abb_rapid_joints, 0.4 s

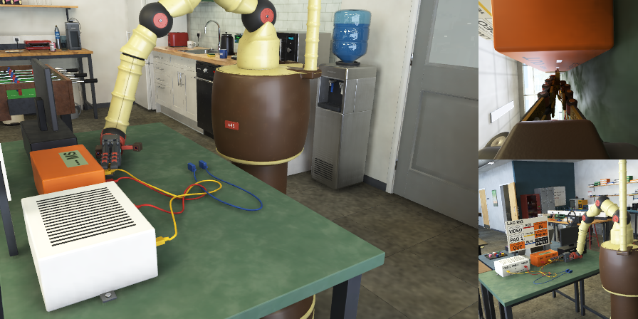R joints 29 60 53 48 101 84 -73, 704 -58 46, 65 76 -4, -2 -5 -100, 9. Torso joints 402. Base. Camera 1374 848 457, -77 -54 -33, -57 82 1
MoveAbsJ [28.6,59.9,53.3,48.0,100.9,83.8,-72.8], vmax, fine, tool0;
g_MoveTo 8.9;
Set_torso [402.4];
Set_base [0.0,0.0,0.0];

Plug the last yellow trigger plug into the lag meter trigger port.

MoveAbsJ [28.5,60.8,52.4,47.0,100.9,83.5,-71.8], vmax, fine, tool0;
g_MoveTo 0.1;
Set_base [0.1,0.0,0.0];
